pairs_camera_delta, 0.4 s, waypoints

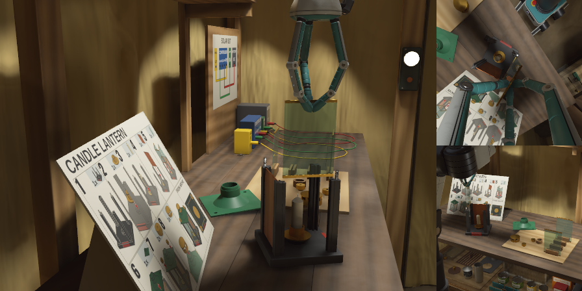R 162 -70 786, 0 98 22, 12 21 -97, 0, tips 0 -7 199, 4 3 198, -4 3 199. Camera 402, 0 -98 -22

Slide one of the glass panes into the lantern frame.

position x=+1 y=+2 z=+0 rotation rx=+0.0 ry=+0.3 rz=+0.1 grip=+29 thumb thumb_x=-1 thumb_y=+22 thumb_z=-9 index index_x=-21 index_y=-18 index_z=-13 middle middle_x=+23 middle_y=-19 middle_z=-14
